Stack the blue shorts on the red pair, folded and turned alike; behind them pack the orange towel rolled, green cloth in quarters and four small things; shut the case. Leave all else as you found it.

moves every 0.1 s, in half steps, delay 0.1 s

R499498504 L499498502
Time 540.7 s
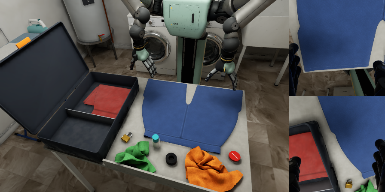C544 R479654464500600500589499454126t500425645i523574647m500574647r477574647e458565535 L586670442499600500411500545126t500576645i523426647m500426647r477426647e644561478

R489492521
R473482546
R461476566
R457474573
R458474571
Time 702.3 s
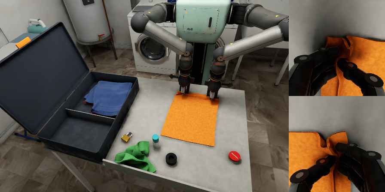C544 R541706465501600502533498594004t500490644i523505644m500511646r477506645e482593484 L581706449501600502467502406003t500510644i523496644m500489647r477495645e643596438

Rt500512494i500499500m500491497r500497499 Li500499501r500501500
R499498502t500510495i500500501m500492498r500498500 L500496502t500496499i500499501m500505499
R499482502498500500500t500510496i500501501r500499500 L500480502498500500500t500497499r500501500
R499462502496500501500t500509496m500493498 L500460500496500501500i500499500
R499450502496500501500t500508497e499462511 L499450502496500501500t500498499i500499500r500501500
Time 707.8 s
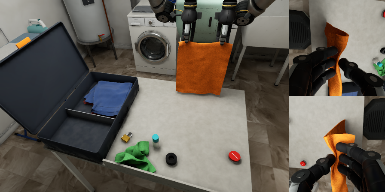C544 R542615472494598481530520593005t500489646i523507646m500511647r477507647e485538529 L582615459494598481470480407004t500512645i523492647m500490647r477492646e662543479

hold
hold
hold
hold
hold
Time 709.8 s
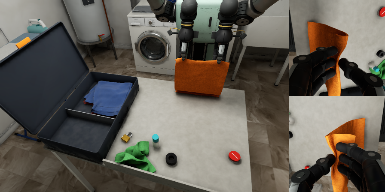C544 R537632456492597477530524592005t500489646i523507646m500511647r477507647e484544517 L577632442493597477470476408004t500512645i523492647m500490647r477492646e655548468

R488528470496500501500 L488524470494500501500
R488526470494500501500 L488526470
R488526470 L488528470496500501500
R490526470496500501500 L490528470496500501500
R491528471494500501500 L490528470494500501500
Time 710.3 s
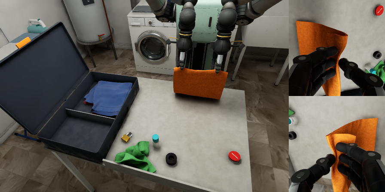C544 R534640446491596474530527592005t500489646i523507646m500511647r477507647e485548511 L574640433492596474470473408004t500512645i523492647m500490647r477492646e651552462

R489528472 L490526470
R489528472496500501500 L489526472497500503500e486512485
R488528470494500501500 L489528472495500503500
R491530471 L491530471
R490528470496500501500e506516482 L491528471496500501500
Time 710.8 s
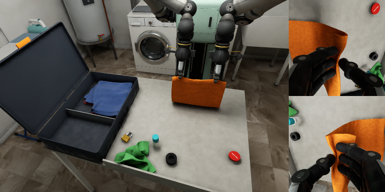C544 R531648438490595471529531591005t500489646i523507646m500511647r477507647e485553505 L571648424490595470471469409004t500512645i523492647m500490647r477492646e648555458

R488528470496500501500 L490528470496500501500
R489528472494500501500 L491528471494500501500
R491528471 L491528471
R491528471496500501500 L489528472496500501500
R489530472496500501500 L488530470496502501500
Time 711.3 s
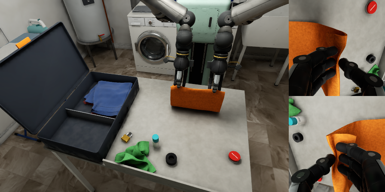C544 R528656429489594468529534590005t500489646i523507646m500511647r477507647e487558500 L568656416490594468472466410004t500512645i523492647m500490647r477492646e644560453

R489530472494500501500 L490530470494500501500
R491528471 L491528471
R491528471496500501500 L489528474496500501500
R489528472496500501500 L489528474
R489530472496500501500 L491528473497500503500e482518488
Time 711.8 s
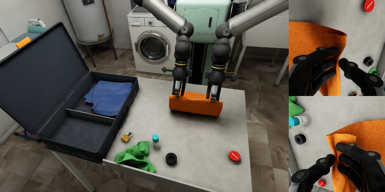C544 R525665420488593465529537588005t500489646i523507646m500511647r477507647e488564495 L565665407489593465472463412004t500512645i523492647m500490647r477492646e639566449

R491530473496500499500 L491530471495500503500e484522486
R491528473494500501500 L491528471e487534481
R489528474 L491528473496500501500e490544478
R491530471496500501500 L491530471496500501500e491542480
R491532471496500501500 L489532472496500501500e491544480
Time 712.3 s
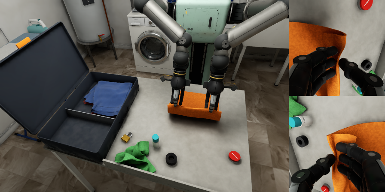C544 R522673412487592462528540587005t500489646i523507646m500511647r477507647e489571490 L563673399488592462472460413004t500512645i523492647m500490647r477492646e636573445

R489530472496498501500 L489530472496500501500e491546480
R489530472496500501500 L489530472494500501500
R491530471494500501500 L491530473
R491530473e496548483 L489530474496502501500
R489530474496500501500e488556485 L491528471496500501500
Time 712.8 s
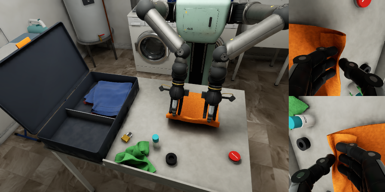C544 R520682403486590459527543586005t500489646i523507646m500511647r477507647e491578485 L560683390487590459472457414004t500512645i523492647m500490647r477492646e633583440

R489530474496500501500e492554486 L491530473496500501500
R491530473496500501500e500546485 L489530474496500501500e487540491
R491532473496500501500e503548487 L489532474497500503500e493550487
R493532473494500501500e505550486 L493532473495500503500
R491532473e507546488 L491532473
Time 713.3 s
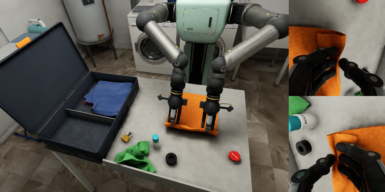C544 R517691395486589457527546585005t500489646i523507646m500511647r477507647e490591482 L557691382486589456473454415004t500512645i523492647m500490647r477492646e630592438

R490528476496500501500 L492528475496500501500
R492516486 L494516485
hold
hold
R501498504498500500500
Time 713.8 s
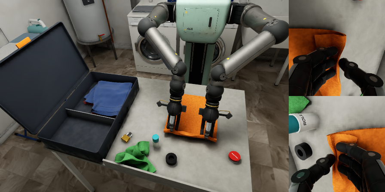C544 R516696390485588455527548584005t500489646i523507646m500511647r477507647e491598480 L556697377485588455473452416004t500512645i523492647m500490647r477492646e627597437

hold
hold
hold
hold
R502494510494500501500 L502494510492500502500
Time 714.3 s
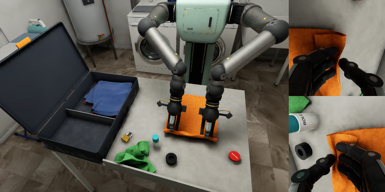C544 R516697390485588454527548583005t500489646i523507646m500511647r477507647e491598480 L556697377485588455473452416004t500512645i523492647m500490647r477492646e627597437

R504490517486500503500 L504492517486500503500
R505490521483500504500 L505492521483500504500
R505492521483500504500 L505492521483500504500
R505496519485500506500 L505494519485500506500
R505496519485500506500 L505496519485500506500
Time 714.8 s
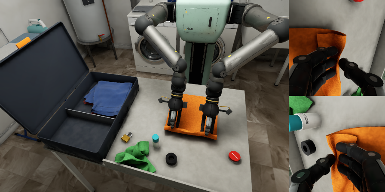C544 R517695394482581444525559577004t500489646i523507646m500511647r477507647e487596482 L557695381482581444475441423004t500512645i523492647m500490647r477492646e632596437

R505498519483500504500 L507500519483500504500
R505500521483500504500 L505500521483500504500
R505502521485500506500 L505500521483500506500
R505500521485500506500e494516500 L505500521483500506500e514522498
R507500521483500504500e490524501 L505502521483500504500e516530498
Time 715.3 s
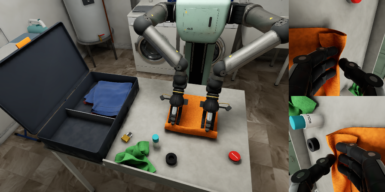C544 R518695399478570433522571567004t500489646i523507646m500510647r477507647e486596482 L559695386478570432479429433004t500512645i523492647m500490647r477492646e636598437

R505502519483500504500e492524500 L503500520485502504500e516528498
R505502519483500506500e500520498 L505500519485502506500e518524499
R505502519485500506500 L505500519485500506500e514524498
R505500513490500502500 L503500514490500502500e505518497
hold
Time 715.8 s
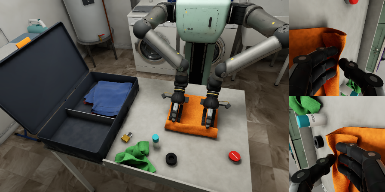C544 R520695403475559423518581556004t500489645i523507646m500510647r477507647e484601482 L560695390475559423482419444004t500512645i523492647m500490647r477492646e641604437

R499498502 L499498502498500500500
hold
hold
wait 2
R498496500490500502500 L500496500492500502500
R498494499483500506500 L498494499483500506500
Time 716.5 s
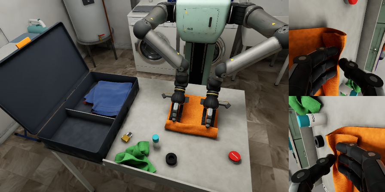C544 R520695403475558423518581555004t500489645i523507646m500510647r477507647e485602482 L560695390475558422482419445004t500512645i523492647m500491647r477492646e641605437

R500494500481500507500 L498494499481500507500e496506501
R500492498479500505500 L498494499479500505500e490506501
R500494498479500505500 L500496498479500505500
R500496500481500507500 L500496498479500507500
R498498500481500507500 L498494499481500507500
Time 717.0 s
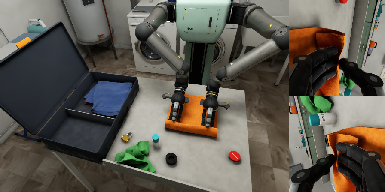C544 R519694402472542414513591540003t500489645i523507646m500510647r477507647e487605481 L560694389472543414487410460004t500512645i523492647m500491647r477492646e639605436

R498498500479500505500t500499500i500502501m500501500r500502500 L496496499481500507500e460500498
R500498500483498504500m500501500 L490502502485502506500e491536498
R500498502491498504500 L497502503488502503500e520564497
R502496500493500504500i500501500 L504496501490500502500e527570499
R500498502490500502500 L504494499491500504500e513562503
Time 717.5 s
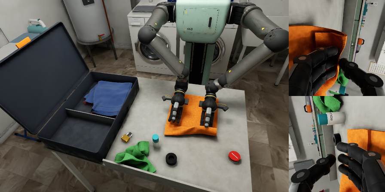C544 R519693401471528409508596527003t500489645i523509647m500510647r477509647e490609479 L558694389470529409491404473004t500512645i523492647m500491647r477492646e634610436

R499498502490500502500 L500496500489500505500e497560505
R498498500486500503500 L500496498483500504500e484570508
R498500500483500504500 L498498500481502505500e473572509
L499498502487500505500
L499498502
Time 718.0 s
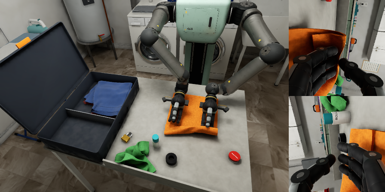C544 R519693401470517406505599516003t500489645i523509647m500510647r477509647e493612478 L559693388470518406494402483004t500512646i523492647m500491647r477492646e634626437

hold
L500498502498500500500
hold
R500498502
L499498504
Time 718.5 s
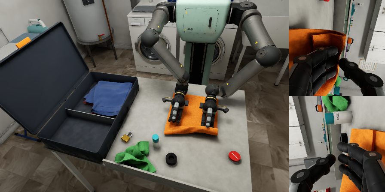C544 R519693401470515406505599515003t500489645i523509647m500510647r477509647e493613478 L559693387470515406496401486004t500512646i523492647m500491647r477492646e631628437

R501496504502500500500t500499500i500502500m500501500r500502500 L499498504502500500500
R501490510510500498500t500495500i500505500m500505500r500505500 L499498504510500498500e557508506
R504484515517500496500t500492500i500508500m500508500r500509500 L499496502517500494500e590514512
R506480517521502493500t500489500i500511500m500511500r500511500 L499494502523500492500
R506480515523502492500t500488500i500512500m500512500r500512500 L496494501523502494500
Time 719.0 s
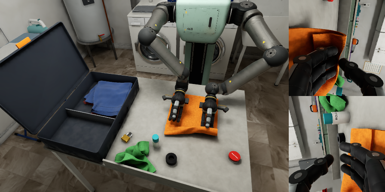C544 R520691403470524408507597523013t500484645i523515647m500515647r477515647e490611479 L559693387471524407492403477004t500512645i523492647m500490647r477492646e640629438

R502482514523500492500t500487500i500512500m500512500r500512500 L498496499523502494500
R503484512521500493500t500487500i500512500m500512500r500512500 L498498499523502492500
R502486510523500492500t500487500i500512500m500512500r500512500 L500498498523502492500
R501488506523500494500t500487499i500512500m500512500r500512500 L499498496523502492500
R501490504523500494500t500487499i500512500m500512500r500512500 L497496497523502492500
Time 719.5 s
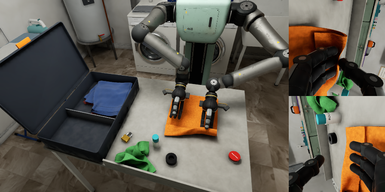C544 R520688405472545415514589543048t500467646i523532647m500532647r477532647e481607483 L558694386473545415487411457004t500512645i523492647m500490647r477492646e659638445

R499494504523500492500t500487500i500512500m500512500r500512500 L499498494523500492500
R498494500523500492500t500491500 L498498492523500492500
R497494497521500493500 L496500493523500492500
R497496495521500493500 L496500493523500492500
R497496495523500492500 L496502491522500490500
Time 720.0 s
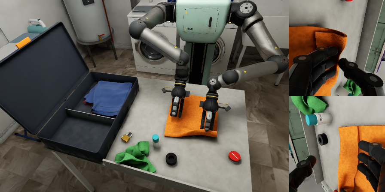C544 R520687405476563426519577560074t500453645i523545647m500545647r477545647e478602485 L558694384476563427481423439004t500511645i523492647m500490647r477492646e657651450

R497496495523500492500 L496502491520500491500
R496496493523500492500 L496504491521500493500
R496496491523500492500 L498504490523500492500e447486481
R498496490521500495500 L498504490523500492500e447476479
R497496488521500495500 L495502489523500492500
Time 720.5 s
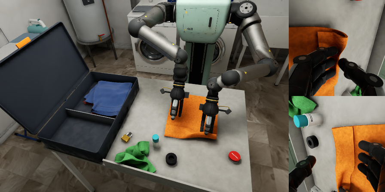C544 R520687403481579442524561575075t500453645i523546647m500546647r477546647e478600485 L557697382481578441476438425003t500511645i523492647m500490647r477492646e644653448

R495496489523500492500 L496504491523500492500
R495498489523502492500 L496504493523500492500e449462478
R496498491521500495500 L496504493523500492500e455452477
R496498491521500495500 L498504490523500492500e453446477
R495500489521500493500 L498504492523500492500e450450482
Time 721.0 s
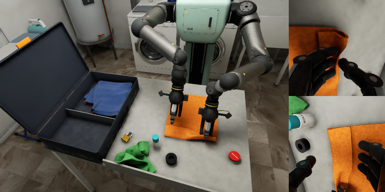C544 R519687400486590459527543586075t500453645i523546647m500546647r477546647e482599483 L556699379486590459472457414003t500511645i523492647m500490647r477492646e631644442

R495504489523500492500 L498504492521500493500e443458488
R495506489523500492500 L498506492521500493500e438460493
R495506487521502495500 L499506494523500492500e431450495
R495506487521502495500 L496504493521500493500
R496504491515500496500 L497502495515500494500
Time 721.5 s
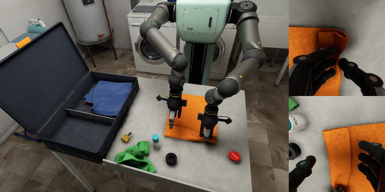C544 R517689396493598480530522593075t500453645i523546647m500546647r477546647e493601479 L556701377493598480470478407003t500511645i523492647m500490647r477492646e617632439

R495504497512500497500 L497502497511500495500
R496506499512500497500 L497500497512498497500
R499500496509500496500e580522490 L500500500510498498500
L503500505
L507498511500500498500
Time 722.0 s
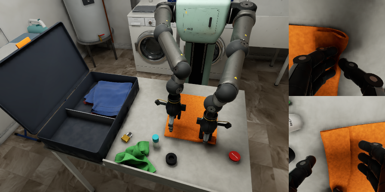C544 R517691394497600491531510595075t500453645i523546647m500546647r477546647e511606475 L555702375496599491470490405003t500511645i523492647m500490647r477492646e596620443

hold
R500498506 L504498507
hold
L502498508500500500500
hold
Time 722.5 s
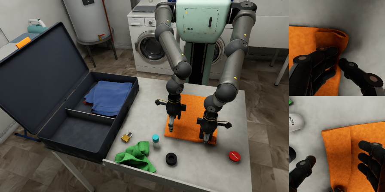C544 R517690394497600491531510595075t500453645i523546647m500546647r477546647e512606475 L555703375497599490469490405003t500511645i523492647m500490647r477492646e595620443

hold
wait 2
R500498508
R499498511
L502496510
hold
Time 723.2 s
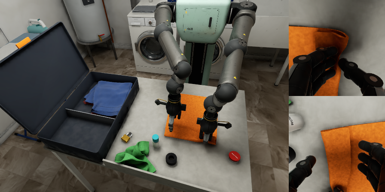C544 R517690394497599490531510595075t500453645i523546647m500546647r477546647e512605475 L555703375497599490469490405003t500511645i523492647m500490647r477492646e594619444

hold
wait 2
R500500508
hold
L503498512 B501500500
R500498508
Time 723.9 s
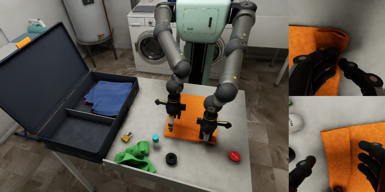C544 R517690395497600491531510595075t500453645i523546647m500546647r477546647e511605475 L555702375497600490469490405003t500511645i523492647m500490647r477492646e594619444

R499498511 L503498512 B502501500
hold
R499498511 L503498512 B502501501
L502498514
R499498511 B502500500
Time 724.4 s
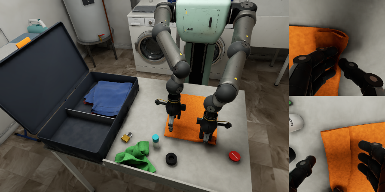C544 R517690394497599490531510595075t500453645i523546647m500546647r477546647e508604474 L555703375497599490470490405003t500511645i523492647m500490647r477492646e598621442

R499498513 L501496512 B503501500
R497498513 L499496513
R497500511 L501500512 B503501501
R499500513 L502498514 B503501501
R499498513 L501496512e500496500 B503501501
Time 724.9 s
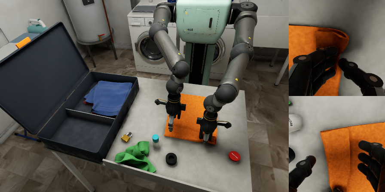C544 R517690395497599490530510595075t500453645i523546647m500546647r477546647e505603473 L555702375497599490470490405003t500511645i523492647m500490647r477492646e601623440

R499500513 L501500512e498490499 B503501500
R497498513 L502498514e503492497 B504501500
R497498513 L500498515 B504501501
R499498513 L502498514 B504501501
R499498513500502500500 L502498514 B504501501
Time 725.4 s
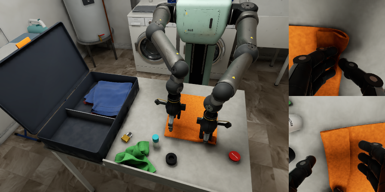C544 R517690395497599490530510595075t500453645i523546647m500546647r477546647e501602472 L555702375497599490470490405003t500511645i523492647m500490647r477492646e605623436

R499498513 L499498513500502500500e496494499 B503501500
R497498513 L499498513e493490498 B503502500
R498498515 L500496515e500494498 B504502501
R499498513 L502498514 B505501501
R499500511 L501500512 B504501501
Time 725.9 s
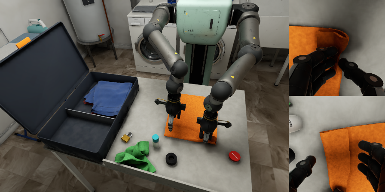C544 R517690395497599490531510595075t500453645i523546647m500546647r477546647e497601471 L555702376497599490469490405003t500511645i523492647m500490647r477492646e609622433

R497500511 L497500513 B504501501
R497498513 L498498515 B504501501
R500498515 L500496515e495494497 B504501501
R497498513 L499498513e498492499 B504502500
R497498513 L499496511 B504502500
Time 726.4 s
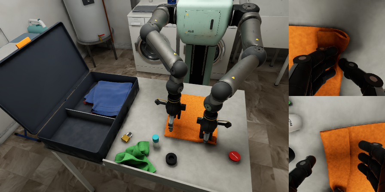C544 R517690395497599490530510595075t500453645i523546647m500546647r477546647e494601469 L555703376497599490470490405003t500511645i523492647m500490647r477492646e611622431

R499498513 L499498513 B504501501
R501498512 L501498512 B504501501
R499498513 L499498513 B505501501
R497500511500502500500 L499498511 B504502501
R499500511 L499498511 B504501501
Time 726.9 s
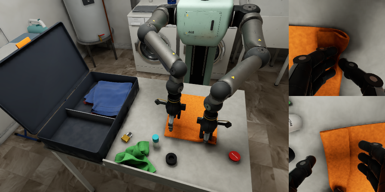C544 R517690395497599490530510595075t500453645i523546647m500546647r477546647e491600468 L555702376497599490470489405003t500511645i523492647m500490647r477492646e613622428

R499498513 L501498512500502500500e498494499 B504501500
R499496513 L501498512 B504501500
R497498511 L499498511 B503501501
R501500510 L499498511 B503501501
R500498508 L499498511 B503501501
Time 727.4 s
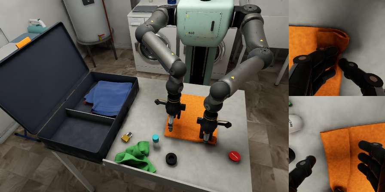C544 R517690395497599490531510595075t500453645i523546647m500546647r477546647e488600466 L555702376497599490469490405003t500511645i523492647m500490647r477492646e615622425

R500498508 L500498508 B503501500
R498498509 L500498508 B503501500
R498498509 L500498508
R498498509 L500498508 B502501501
R500498508 L500498508 B502501501
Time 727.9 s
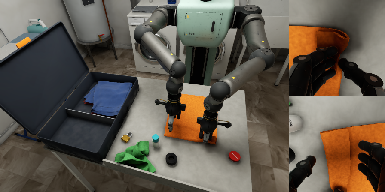C544 R517690395497599490531510595075t500453645i523546647m500546647r477546647e487600465 L555702376497599490470490405003t500511645i523492647m500490647r477492646e616622424

R500498506 L500498506e492492500 B502501500
R500500506 L501500506 B502500500
L500496506
R500498506 B501500500
hold
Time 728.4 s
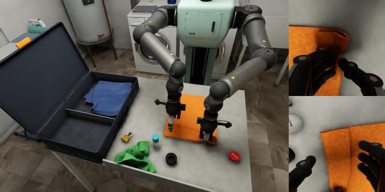C544 R517690395497599490530510595075t500453645i523546647m500546647r477546647e486600465 L555702376497599490470490405003t500511645i523492647m500490647r477492646e617621423

L501498504 B501501500
L501498504
hold
R501500504
hold
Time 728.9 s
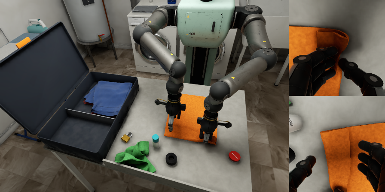C544 R517690394497599490530510595075t500453645i523546647m500546647r477546647e485600464 L555702375497599490470490405003t500511645i523492647m500490647r477492646e617621422

hold
hold
L500496502t500501500i500498500m500501500r500499501
L500494500t500511501i500487502m500490501r500488502
L500494500t500527501i500477502m500474501r500473502e492484500
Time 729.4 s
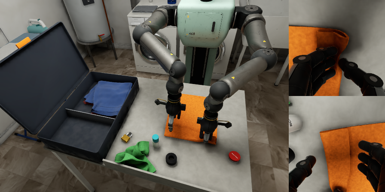C544 R517690395497599490530510595075t500453645i523546647m500546647r477546647e485600464 L555702375497599490470490405004t500512645i523491647m500490647r477491647e617621422

L500494500t500533500i500465500m500468500r500467500
L500494500t500528499r500476499
L500496500i500482498m500484498r500483498e490490501
L500496500e490486501
L500494500e488490501
